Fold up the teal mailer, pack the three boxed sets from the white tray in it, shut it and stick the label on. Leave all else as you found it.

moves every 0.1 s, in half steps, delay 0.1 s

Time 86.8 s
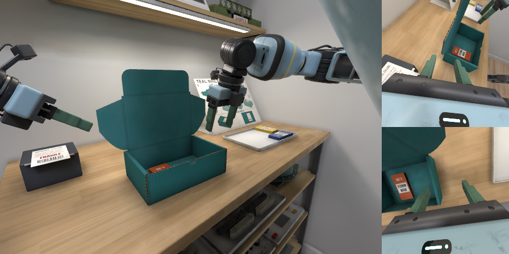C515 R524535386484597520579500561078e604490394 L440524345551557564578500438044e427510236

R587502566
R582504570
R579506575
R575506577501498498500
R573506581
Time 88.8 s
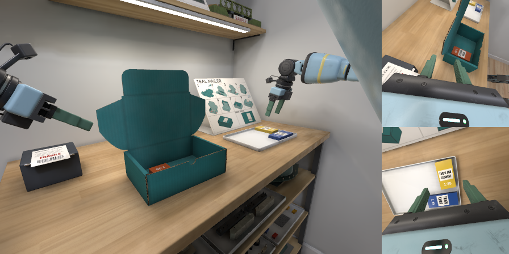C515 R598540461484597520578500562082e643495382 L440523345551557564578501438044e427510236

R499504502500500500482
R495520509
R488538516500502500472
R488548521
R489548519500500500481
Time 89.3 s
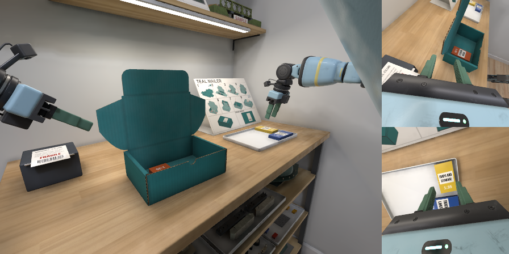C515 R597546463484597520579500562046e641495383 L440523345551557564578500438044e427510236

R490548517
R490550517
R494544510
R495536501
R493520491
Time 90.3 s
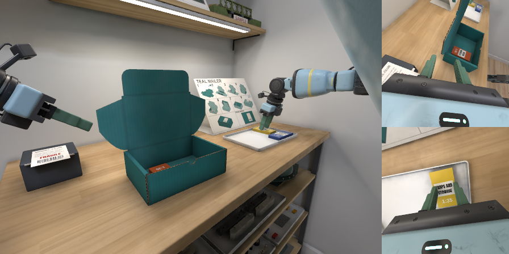C515 R591559464483596521579500562039e637500386 L440523345551557564578500438044e427510236

R503474495
R507466492500500500529
R509466489
R508470491
R506482494
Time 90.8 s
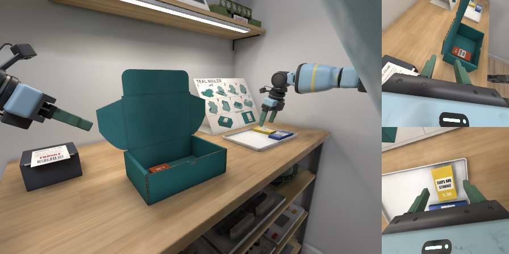C515 R592552461484597520579500562083e639498384 L440523345551557564578501438044e427510236

R501494498
hold
hold
R497510501500500500496
R495520501500502500492
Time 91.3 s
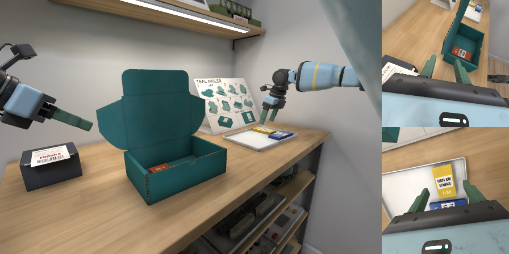C515 R592550461484597520579500562083e640497384 L440523345551557564578500438044e427510236

R493524503e493498503
R493522503
R494528506
R494538506
R494534506
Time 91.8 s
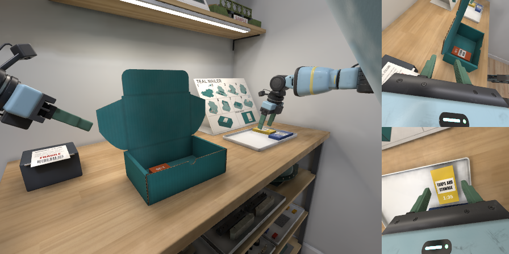C515 R590557462484597520579500561075e638498385 L440524345551557564578500438044e427510236

R497528505
R498516503
hold
R500500500500500500472
hold
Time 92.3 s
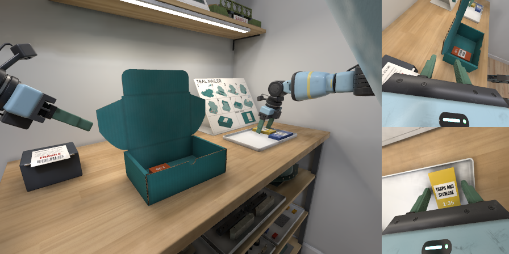C515 R590562463484597520579500561072e636500386 L440523345551557564578500438044e427510236

hold
R500500500
R500498500
R499482502
R499462502500500500492
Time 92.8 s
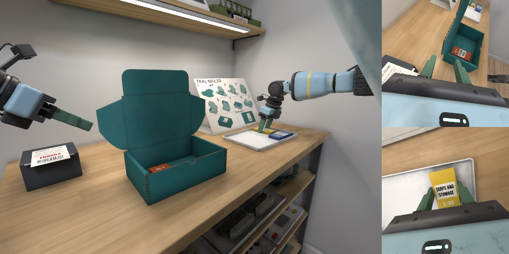C515 R590562463484597520579500561054e636500386 L440523345551557564578500438044e427510236

R500438500
R500420500
R500412500
R500416500501500498500
R500448500
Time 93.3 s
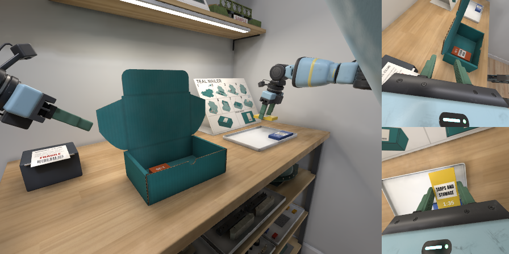C515 R590543463484597520579500561054e637496385 L440523345551557564578500438044e427510236

hold
R501500503
hold
R494500494
R471498462
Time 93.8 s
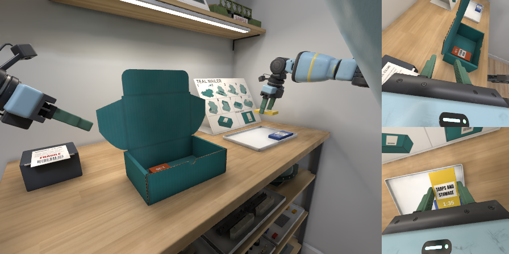C515 R590538463484597521579500561054e636494386 L440524345551557564578500438044e427510236

R449496430e529494487
R437494414
R435494410
R437496411
R436498413
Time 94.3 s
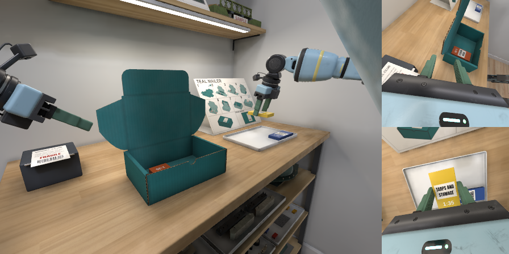C515 R575537444485596521579499561054e641494383 L440523345551557564578500438044e427510236

R436496413
R436496413497500501500
R436496413e482494510
R436496413499502502500e473490514
R436494413e465492516
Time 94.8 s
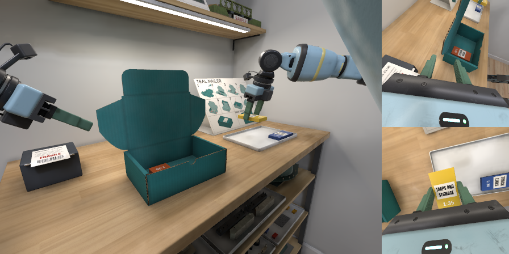C515 R558536421484597521579500561054e639494384 L440523345551557564578500438044e427510236

R436496413e455494520
R434496416e450492521
R432496419
R427496424
R420500427
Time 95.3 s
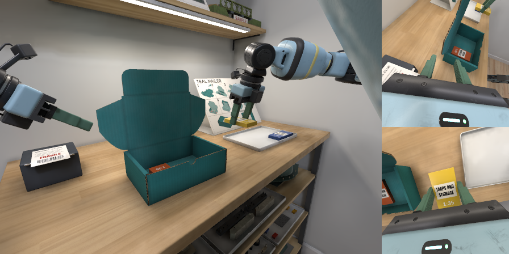C515 R539535398484597521580500560054e626491390 L440523345551557564578500438044e427510236

R415500435e404488517
R409500441
R407502445
R409504446
R408504447e392496489
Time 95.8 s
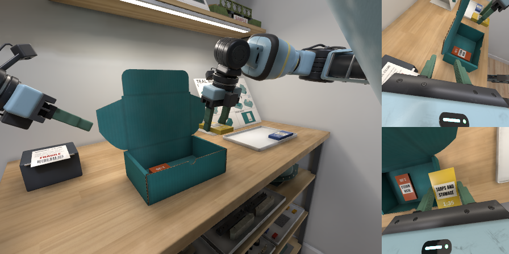C515 R513535380485597521580500560054e593490393 L440524345551557564578500438044e427510236

R412514448e398498483
R430544458e423514484 Le499496497
R454572472
R478594487
R493600496
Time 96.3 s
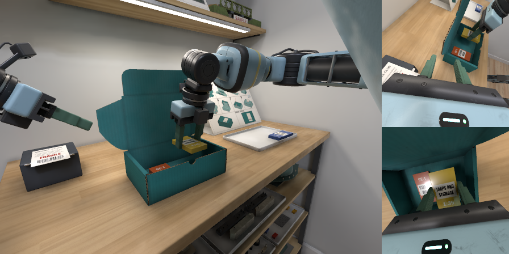C515 R497549370485597521580500560054e575496390 L440524345551557564578500438044e427509236

R500578500
R502550501500500500513e503522499
R502524501e500506500
hold
hold
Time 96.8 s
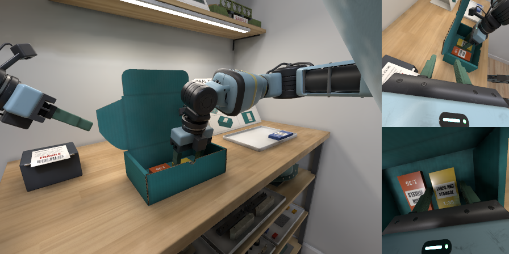C515 R497562370485597521580500560067e575502390 L440524345551557564578500438044e427509236

hold
hold
R500456500
R500412500
R503394502502498501500e510442503
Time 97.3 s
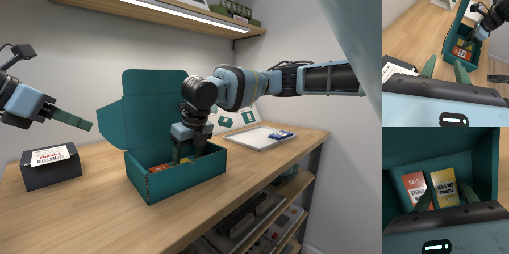C515 R497552370485597521580500560067e575497390 L440523345551557564578500438044e427509236

R514404508500494500503
R533426522500482500500
R555456533500472500500
R565478539500466500500
R567492540499464497503
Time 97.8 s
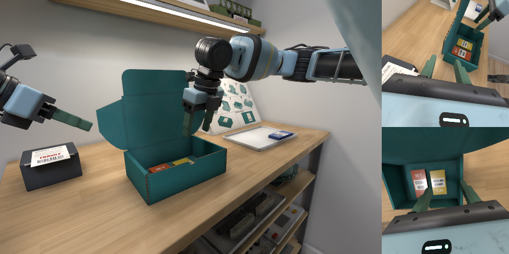C515 R505535375481596518570500572070e585490392 L440524345551557564578500438044e427509236

R566498537499464497500
R565498539500464500500
R567500540500464500500
R567500540500464500504e590504491
R570500542498464499500e588500485
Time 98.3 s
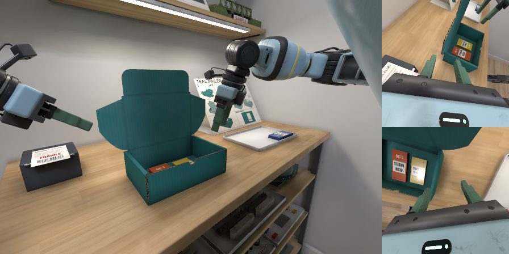C515 R524535386476596511541500591077e609492393 L440523345551557564578501438044e427509236

R573498546498464499500
R577500551501464498500
R579504554501466498500
R581506560500468500500
R581508563500470500500
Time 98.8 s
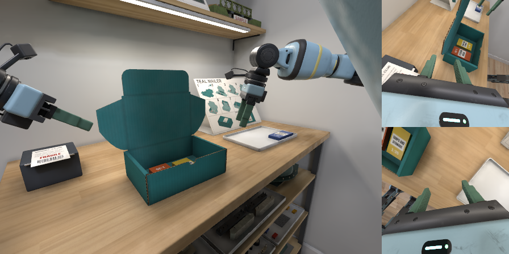C515 R547535401474597501506500600077e636494386 L440523345551557564578500438044e427509236

R581506563500472500500
R581506563501472498500
R581508563501474498500
R580508564501474498500
R580508564500474500500
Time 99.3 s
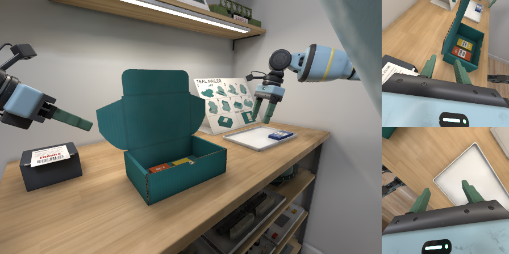C515 R567537416474597496484500599077e646495381 L440523345551557564578500438044e427509236

R580508564500472500500
R582508565501472498500
R582506565501474498500
R581506563501474498500e494496506
R581508563501474498500e487494511
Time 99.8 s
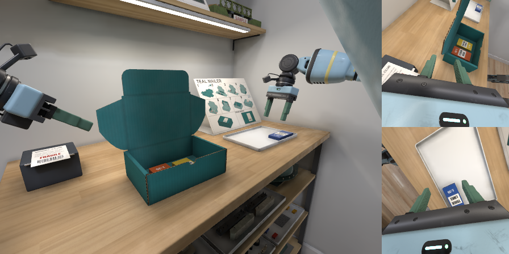C515 R589539434476596489459500591077e648496379 L440523345551557564578500438044e427509236

R582506565501472498500e473498519
R575508561501474498500e468496523
R546504539501484498500e475496515
hold
hold
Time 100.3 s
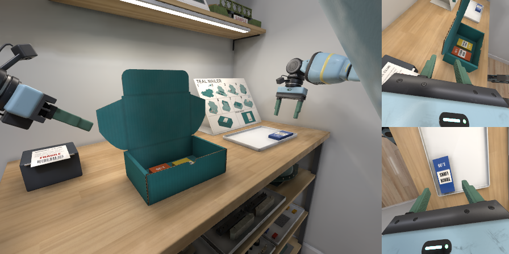C515 R607540447478596485442500582077e642494383 L440524345551557564578500438044e427509236

hold
R494522494500500500484
R487542487500500500467
R483550485
R482548487500500500473
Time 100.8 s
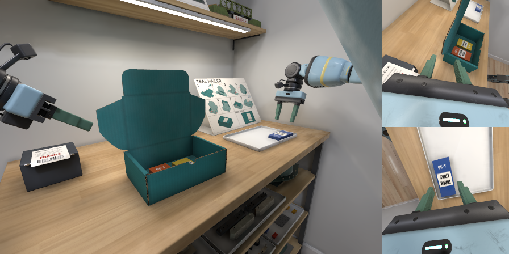C515 R605546445479597485442500582050e643496382 L440523345551557564578500438044e427509236

R484550488
R487550487
R493544491
R497534498
R493518508
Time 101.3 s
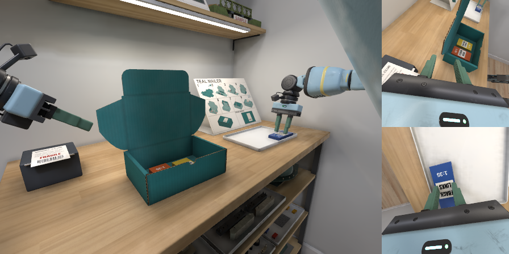C515 R601559443479597485442500582030e644498381 L440523345551557564578500438044e427509236

R488512512
R484512516
R484510516500498500510
R491498511
R497486505500500500529
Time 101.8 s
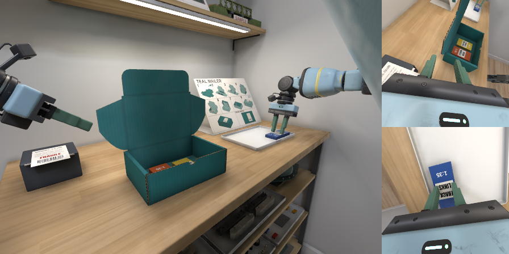C515 R598559446479597485442500581040e640499384 L440524345551557564578500438044e427509236

R504474505
R509466505500500500524
R509466508
R509470508
R506482506
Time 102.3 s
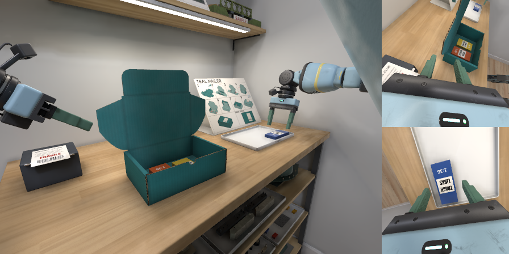C515 R600552447479597485442500581078e640498384 L440523345551557564578500438044e427509236

hold
hold
hold
R497510501500500500494
R496520500500500500487
R496524500500498500500
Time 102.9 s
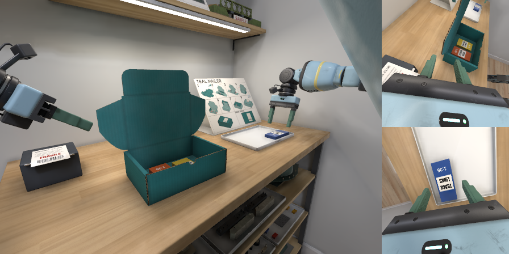C515 R600551448479597485442500581078e639498384 L440523345551557564578500438044e427509236

R494524499
R492528498
R491534495
R492534493
R493528496
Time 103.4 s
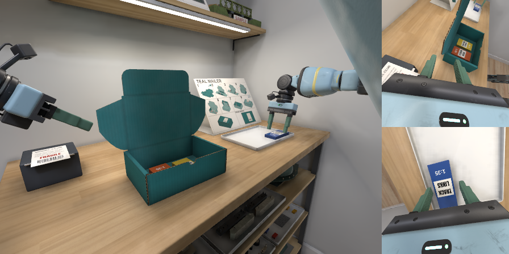C515 R599558447479597485441500581065e639500384 L440523345551557564578500438044e427509236

R497516498
hold
hold
R500500500500500500478
hold
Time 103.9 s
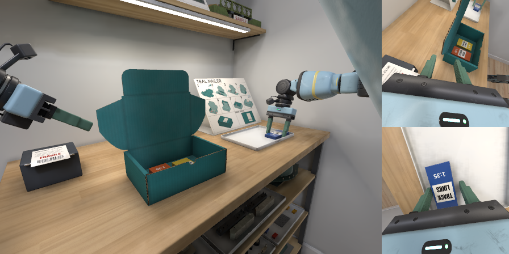C515 R598562446479597485441500581060e639501384 L440523345551557564578500438044e427509236

hold
hold
R500498500
R501484498
R502464497e510480494
R504438498e507480497
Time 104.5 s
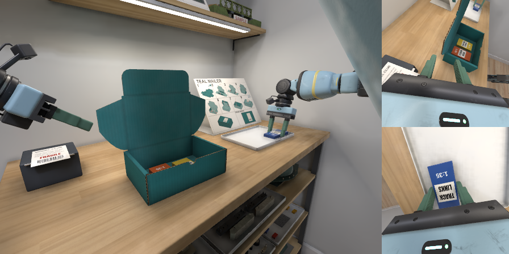C515 R598560446479597485441500581051e640499384 L440524345551557564578500438044e427509236

R503418499e505478499
R500412500
R500416500
R500446500
hold
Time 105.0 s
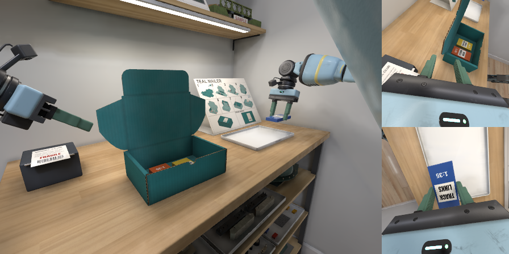C515 R598540446479597485441500581051e640495384 L440523345551557564578500438044e427510236

hold
hold
R466498471
R431496440
R418494427
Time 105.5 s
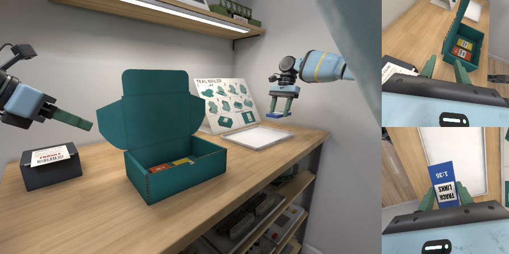C515 R593538442479597485441500581051e642494383 L441524345551557564578500438044e427510236

R419494428 L500500500
R418494430
R418494430
R418494427
R419494428499500502500e478490513
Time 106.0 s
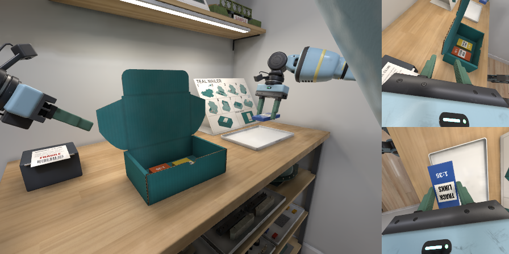C515 R571537423480597485441500581051e641495384 L441524345551557564578500438044e427510236

R419496428
R418494430
R419496428
R418494430
R419496433
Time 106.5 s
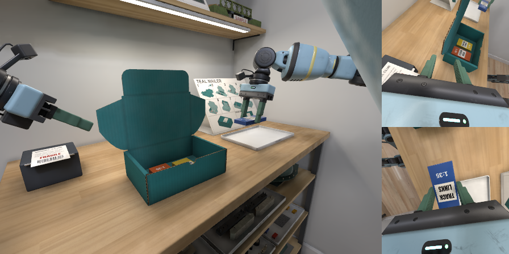C515 R551535406480597485441500581051e633494387 L441524345551557564578500438044e427509236

R419496433e437490520
R416498434
R415498435
R414502437499498502500
R413500439
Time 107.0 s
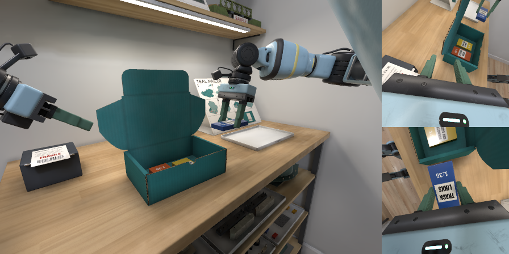C515 R528535387480597485441501581051e615493392 L441523345551557564578500438044e427509236

R413502439e411490505
R413502439
R413500439502500501500
R415506440
R424528448
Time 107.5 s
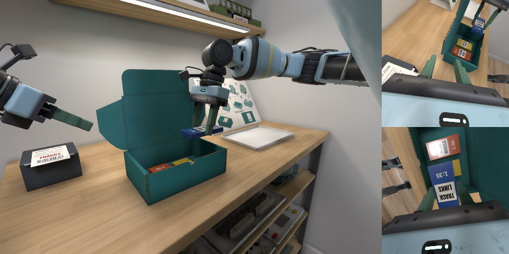C515 R505535371479597484440500580051e591491393 L441524345551557564578500438044e427509236

R440556457e438518486
R464582474
R489592491
R500578500
R502548501500500500513
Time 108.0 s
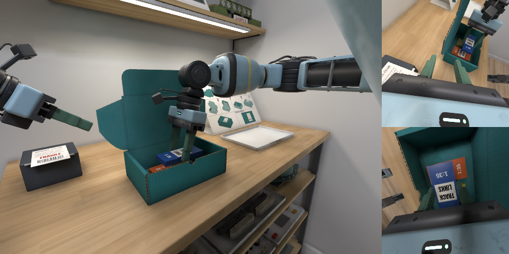C515 R491554361480597485440500580051e576501390 L440524345551557564578500438044e427509236

R502522501500500500500
hold
hold
hold
R500500500
